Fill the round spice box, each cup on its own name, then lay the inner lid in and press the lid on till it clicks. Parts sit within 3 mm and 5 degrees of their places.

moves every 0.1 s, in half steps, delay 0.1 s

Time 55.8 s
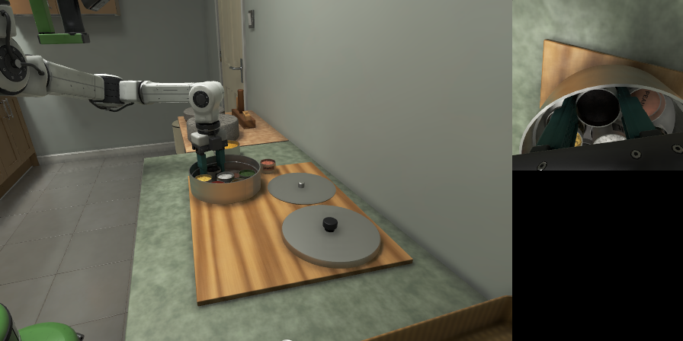C524 R466597462501600500580500561050e387537486

hold
R500500500500500500510
R500500500500500500507
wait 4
R500488500
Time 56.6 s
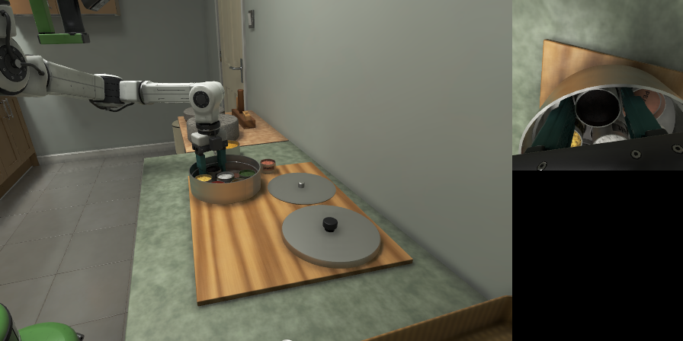C524 R467597462501600500580500561057e387537486

R500468500
R506444502
R518428505
R531430508500506500500
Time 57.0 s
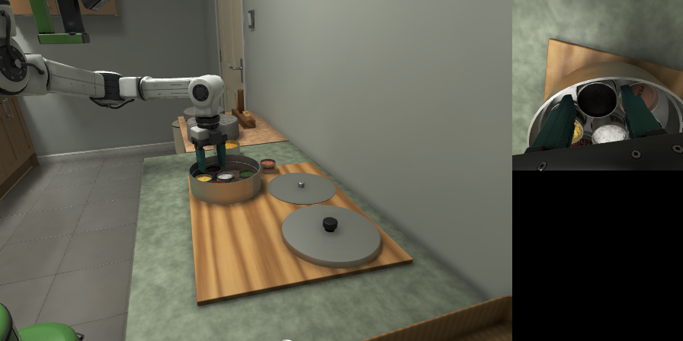C524 R467589463501600500580500560057e389532487

R540444515502516501500e539456502
R548464518502526501509e544462498
R553478518500532500500
R559490520500536500500
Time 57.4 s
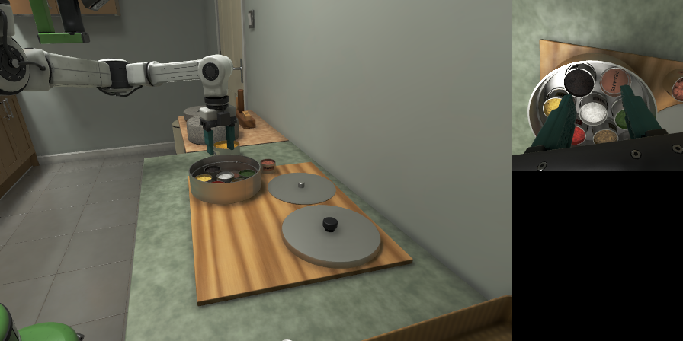C524 R477578466500600500587500549057e398524487

R565498522500538500500
R568506524500540500500
R570512525501540498500
R568514524501538498500
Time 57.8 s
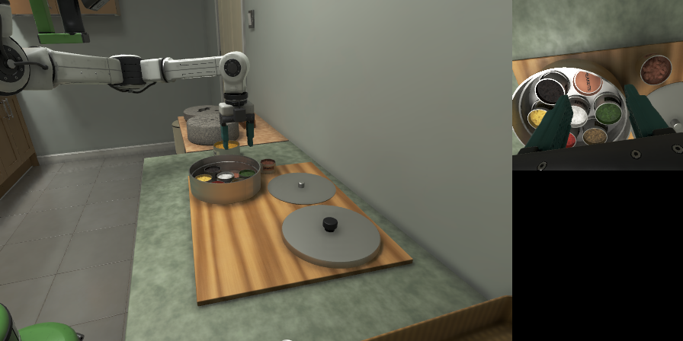C524 R490579471500600500597500523066e411523483

R560514521501538498500e554494476
R556514521501536498500e550492476
R554518519501530498500e549496473
R547524517500520500500
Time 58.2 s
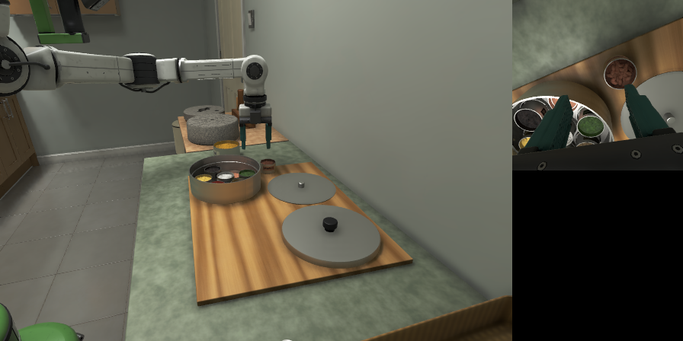C524 R503582475500600500600500496066e422522477

R536528512
R522524507501502498500
hold
hold
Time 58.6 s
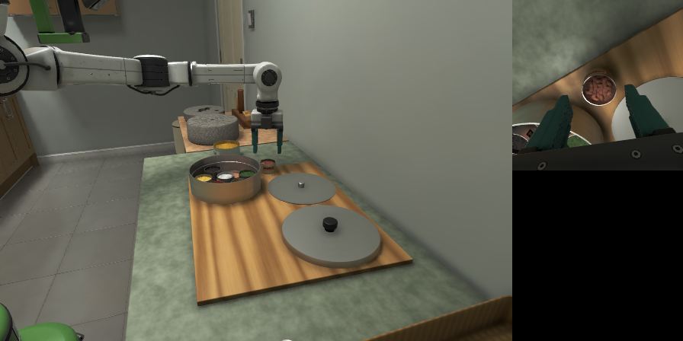C524 R510587477500600500599500489066e427523474

hold
R500520500
R500540500
R500548500
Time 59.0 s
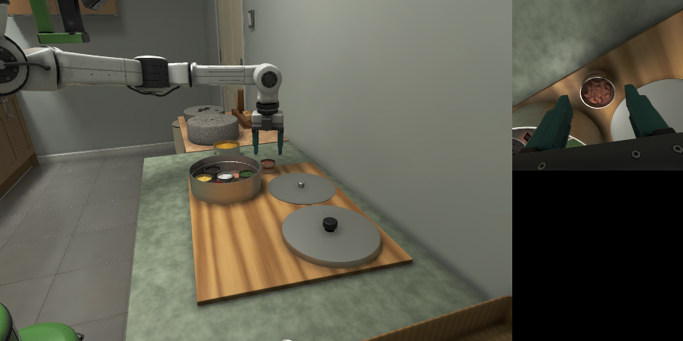C524 R510590478500600500599500490066e427526473

R500542500500500500493
R500528500
R500516500
R499506502
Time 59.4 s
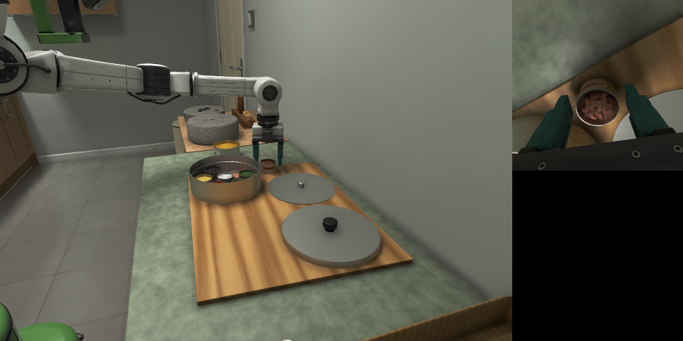C524 R510597478500600500599500489060e428529472

hold
hold
R500498500500500500481
hold
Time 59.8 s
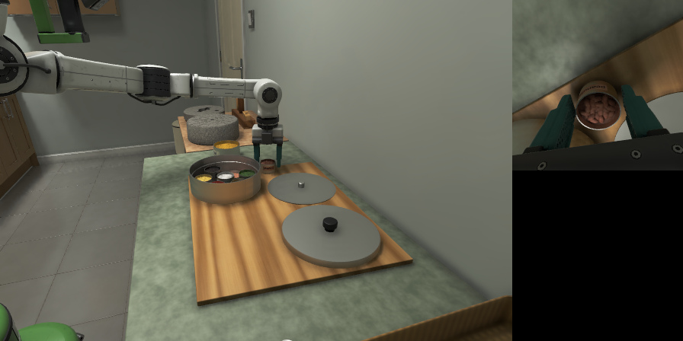C524 R510598478500600500599500489055e428529472

hold
hold
hold
hold
R498478499
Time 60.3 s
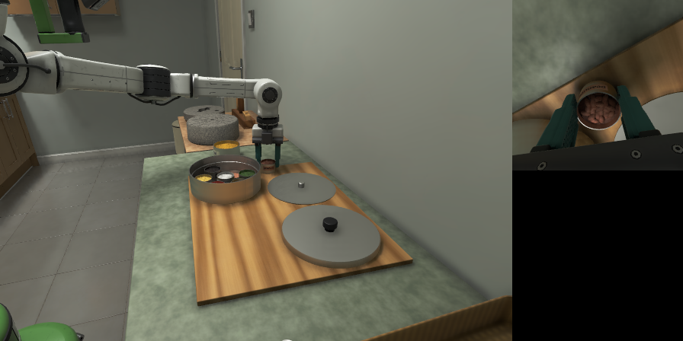C524 R510598478500600500599500489050e428529472

R498454499
R500428500e497458512
R498416499
R487410494
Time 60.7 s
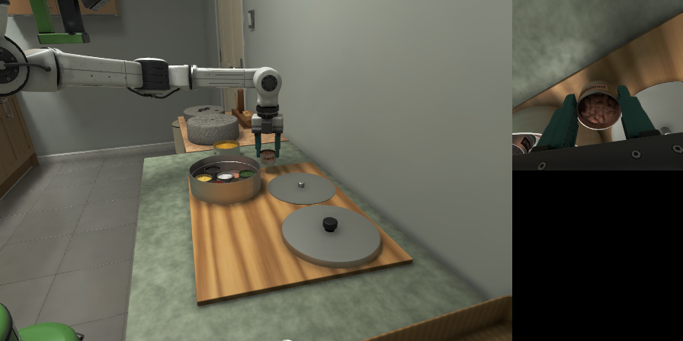C524 R510585478500600501599500489049e427522474

R471420486500502500500
R441452477500512500500
R414486467499520502500
R402512463499524502500
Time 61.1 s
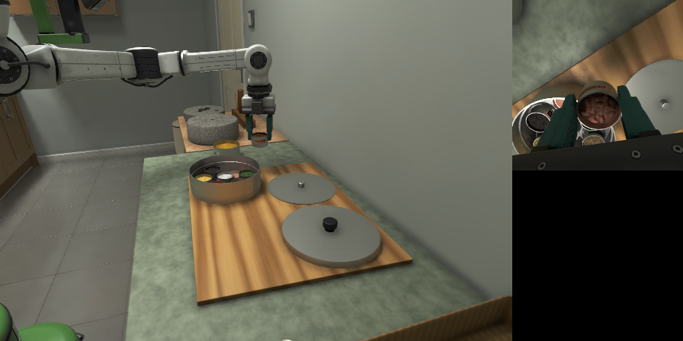C524 R498574473501600501598499482049e416519481

R407524462499522502500
R431528471499514502500
R457524481499506502500
R479516491
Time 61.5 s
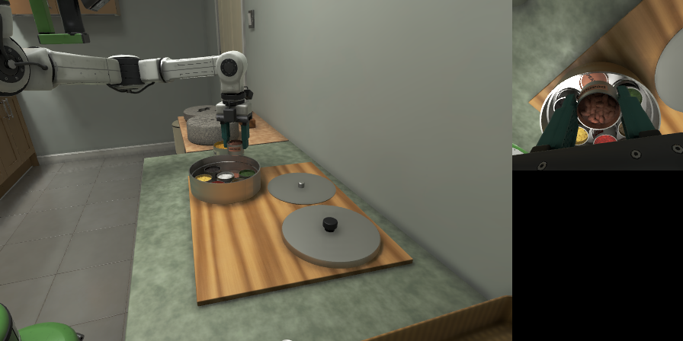C524 R484579467500600501596500471049e403524486

hold
hold
hold
R500522500
R499546502
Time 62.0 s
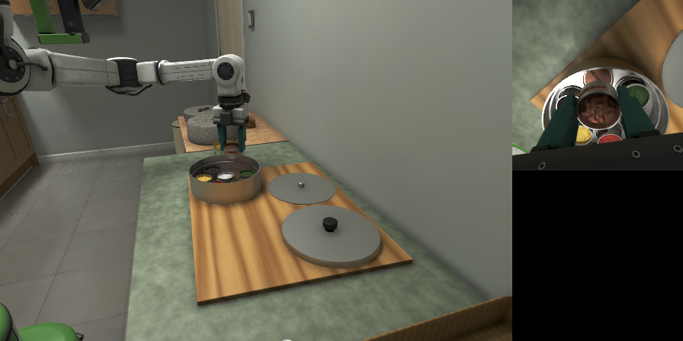C524 R483580467500600500596500471049e402526485

R499560502
R500558500e496526495
R500552500
R500538500
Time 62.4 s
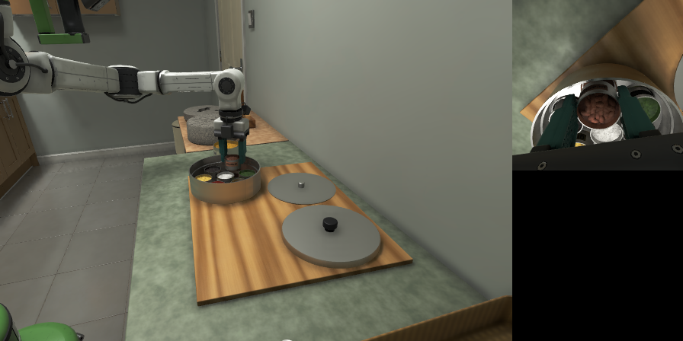C524 R483592467500600500596500471049e402532484

R500524500
R500512500
hold
hold
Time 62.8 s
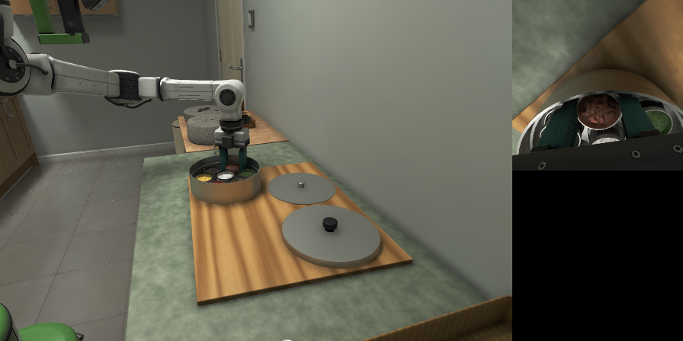C524 R483597467500600500596500471049e402534484

R500500500500500500510
R500500500500500500507
hold
hold
R501494498
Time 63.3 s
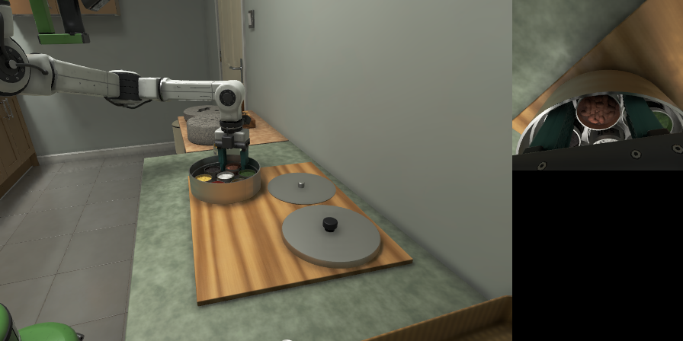C524 R483597467500600500596500471060e402534484

R500478500
R500456500
R504434498
R513422492500502500500e516454506
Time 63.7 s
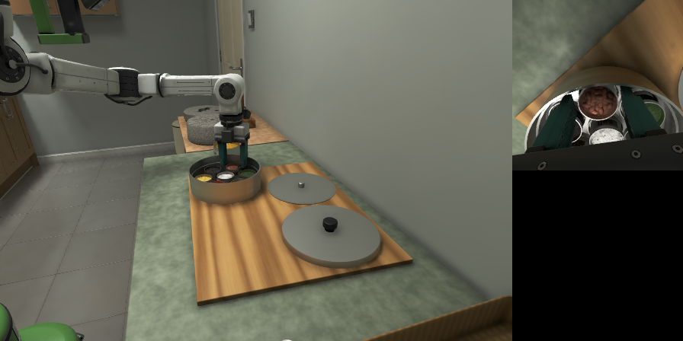C524 R483589467500600500596500471056e402530485

R528432487507504497500
R542452484515508496481
R552472479522514493500
R557486480528516490500
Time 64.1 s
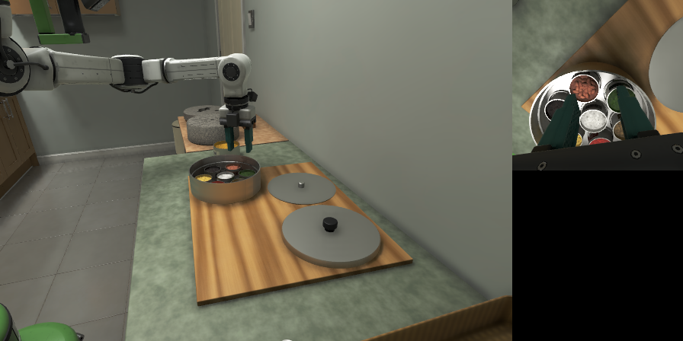C524 R491578464504599510594500466039e410522483

R563500477531518487500e552492477
R572506476532520485500
R575510473530520484500
R578510473531518482500e557504466
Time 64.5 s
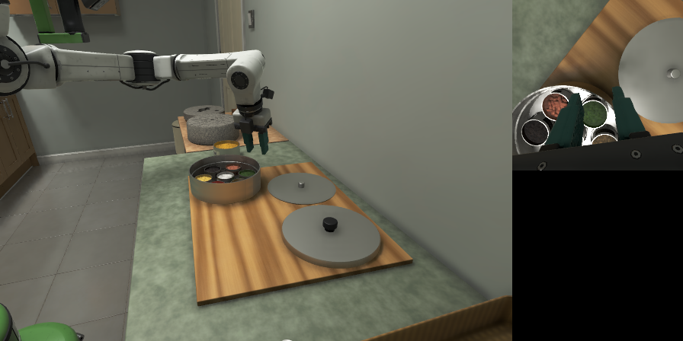C524 R506579459516594530588500453037e422520478

R578510470531518482500
R576510469529518481500
R571508473528518480500
R564510476526518479500
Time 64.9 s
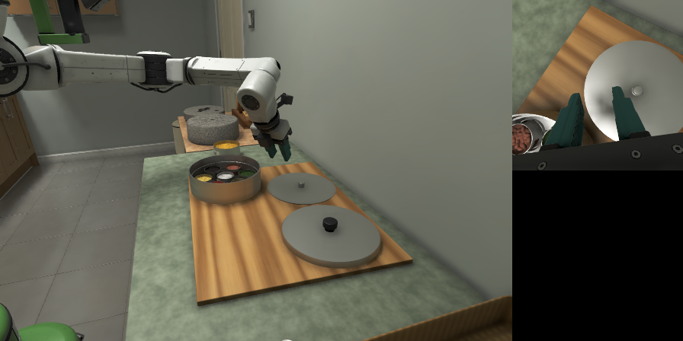C524 R522581453533582546581500442037e433520470

R559512477525516481500
R553516478518514483500
R537526484511508491500
R523530491
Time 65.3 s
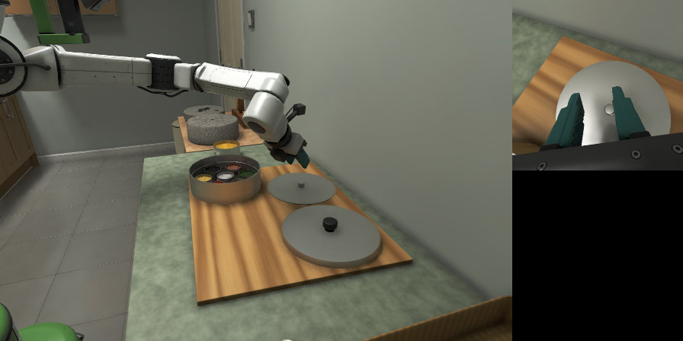C524 R533585449546571553575500434037e439523464

R511520495
hold
R498500499
hold
hold
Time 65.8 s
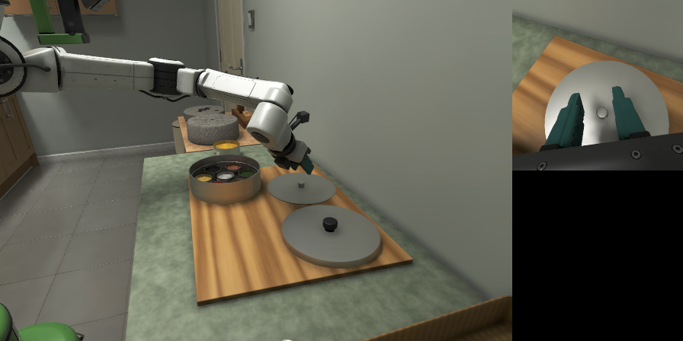C524 R534588448546571553575500434037e441525462

R500520500
R500540500
R500546500
R498540499500500500488
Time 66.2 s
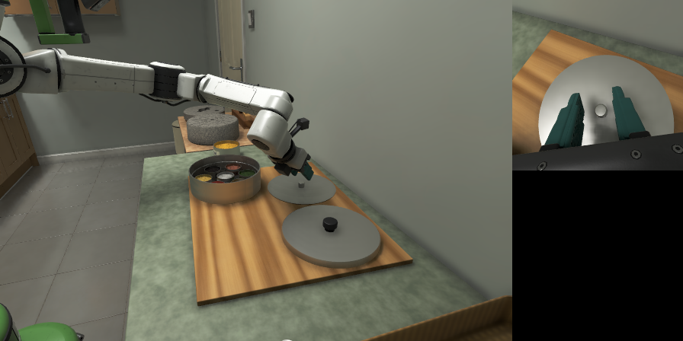C524 R534594448546571553575500434037e441528461

R497530501
R500516500
R500506500
hold
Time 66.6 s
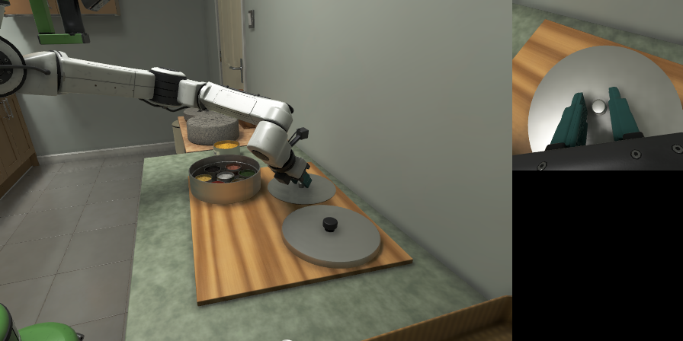C524 R534599448546571553575500434026e441531460

hold
R500498500500500500483
hold
hold
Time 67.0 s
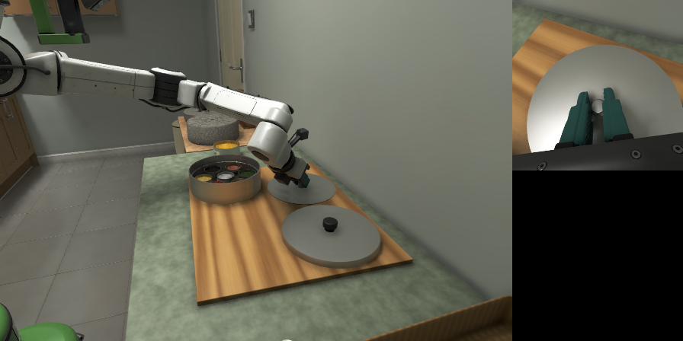C524 R534599448546571553575500434017e441531460

hold
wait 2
R500478500
R500454500
R498428499e497456515
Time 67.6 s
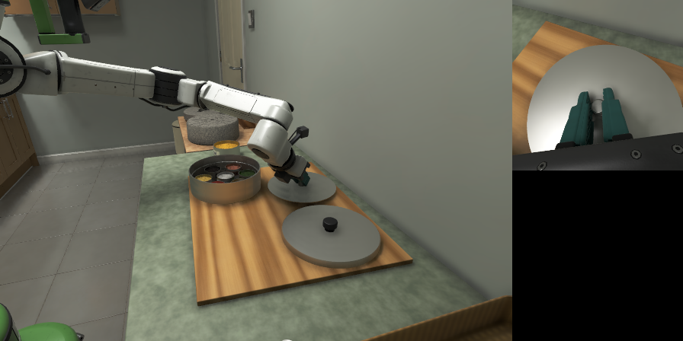C524 R534594448546571553575500434017e441529461

R493416500e495448518
R473418501500502500500e480450530
R447432503500504500500e462460542
R418458508500504500500e442472555
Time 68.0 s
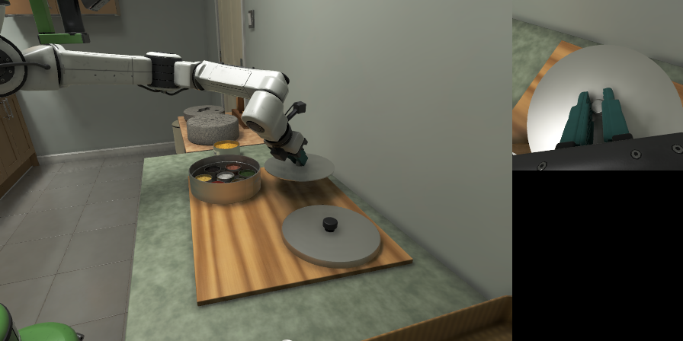C524 R529578448547571552574500433017e436519467

R396482508499506502500e424500560
R386496508499506502500e413522558
R386498508500506500500e412516552
R387498507500508500500e412508545
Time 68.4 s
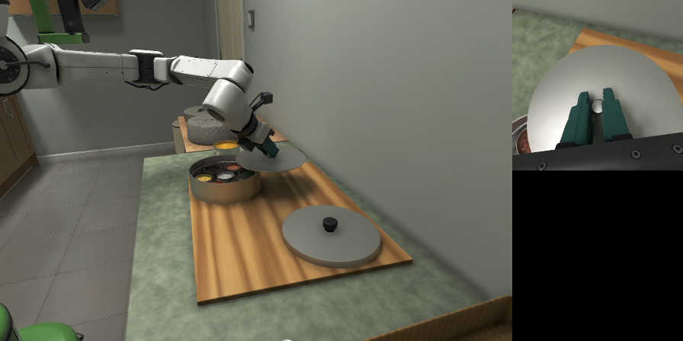C524 R506575450550571550571500430017e419520479

R387500507500508500500e406516541
R391502509500506500500
R400508506500506500500
R433522503
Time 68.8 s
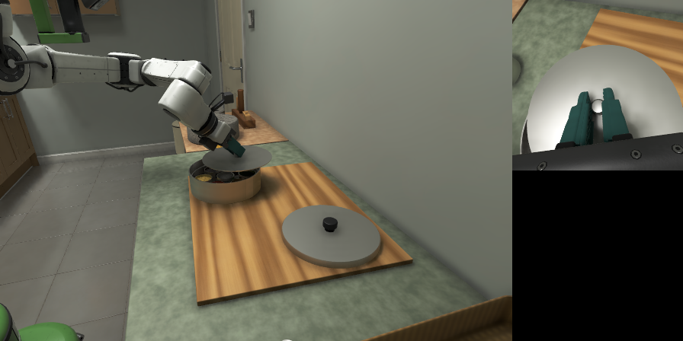C524 R483576451553571547567499426017e400521487

R467530502
R490524501
hold
hold
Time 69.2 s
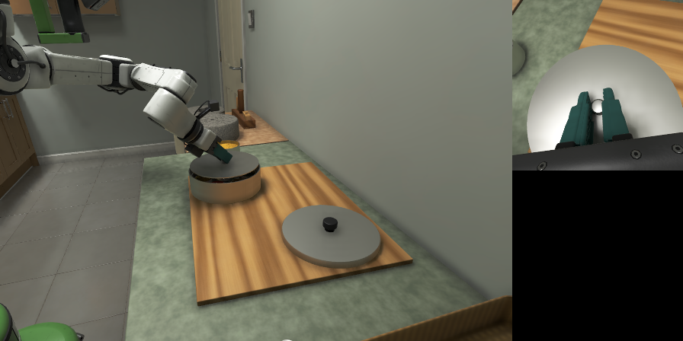C524 R479580452553571547567500425017e396524488

hold
R500504500
R498512499
R498520499
R500524500
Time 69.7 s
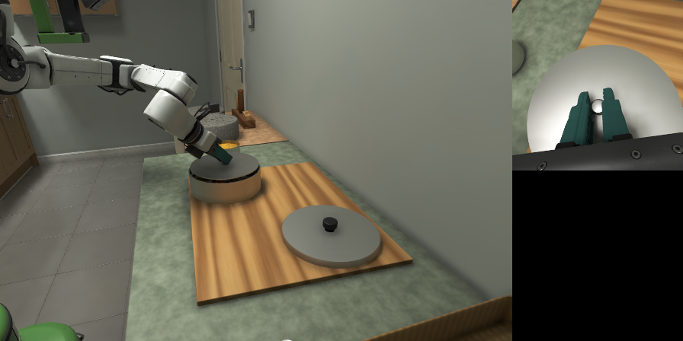C524 R479582451553571547567499426017e396525487

R500526500
R499524497
R498518499
R500510500500502500513
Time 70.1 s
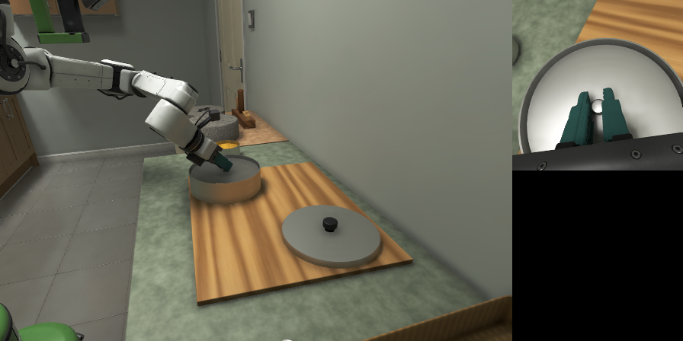C524 R479588451553571547567500426017e396528487

hold
R500500500
hold
hold
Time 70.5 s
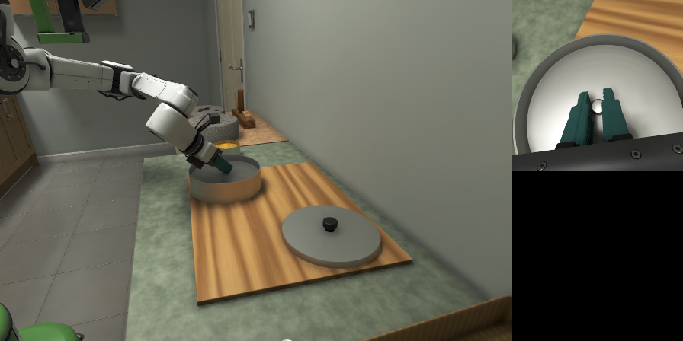C524 R479588451553571546566500425023e396528487

hold
hold
hold
R501480498
R506458494
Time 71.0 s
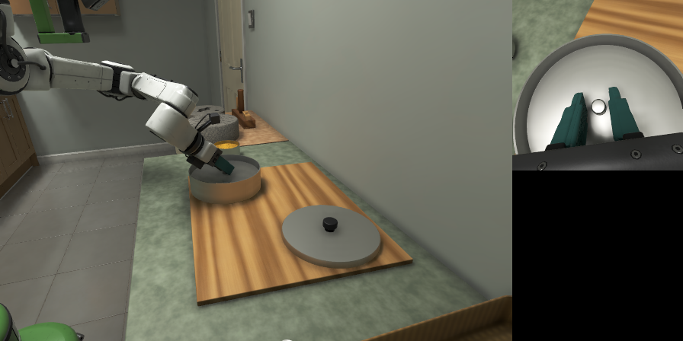C524 R479588451553571546566500425030e396527487

R521444480
R539444463500504500522
R555456446500516500500
R568470435500528500500
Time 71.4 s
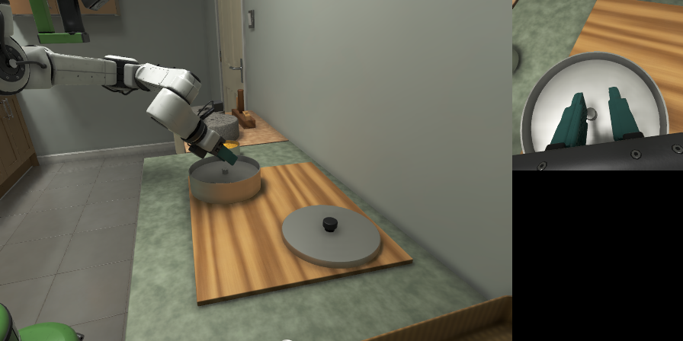C524 R485577446554571545564500423030e405522485

R576486426500534500500
R581494422500534500500
R583500418500532500500
R584502417500530500500
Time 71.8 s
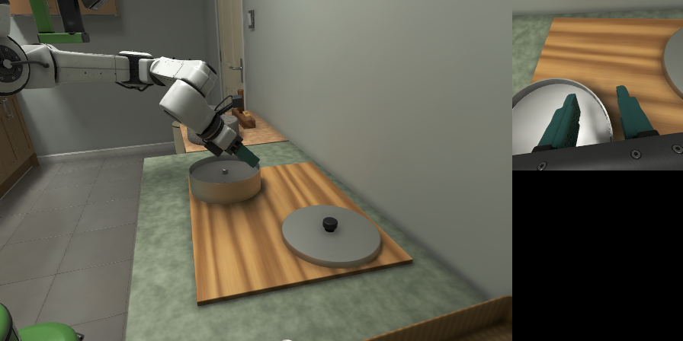C524 R501574430563571531545500410052e420520479

R584502417500530500500
R582502417501530498500
R580502419499532497500
R582504417498532499500
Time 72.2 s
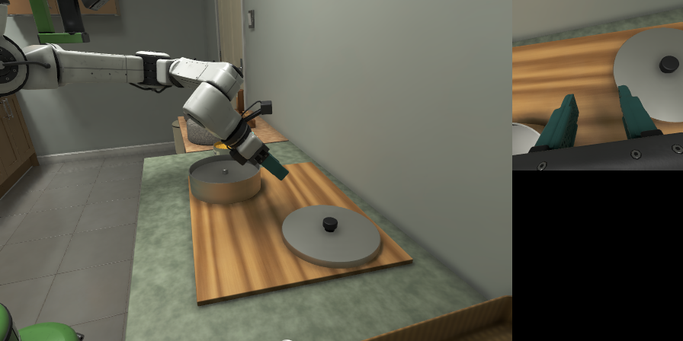C524 R519575413568571517524501403052e434521469

R580508419500534500500
R577514421500534500500
R566522433498528499500
R555528446498518499500
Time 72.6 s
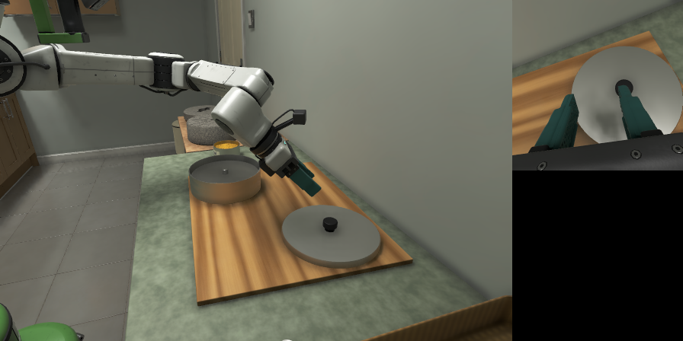C524 R536577396570571501501500400052e445522458

R536536464
R519536482500504500500
R506524494
hold
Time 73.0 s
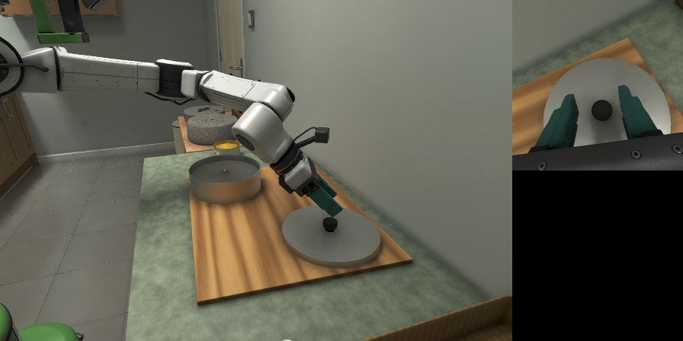C524 R543584389570571496494500400052e448526453

hold
hold
R500520500
R500540500
